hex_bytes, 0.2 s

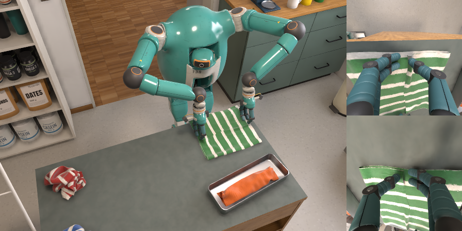R 125 1213 923, 8 97 -24, -31 25 92, 16, tips 0 -17 145, 12 16 147, -12 16 146. L 372 1214 1024, 8 97 -23, 31 -25 -92, 17, tips 0 18 146, 12 -16 147, -12 -16 146. Base. Camera 2101, -1 76 66, 100 1 0

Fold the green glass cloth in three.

8058327E67DB8097FDDE68008008008008008008008008007FD7C87E581F7F27FADE0800800800800800800800800800800800800
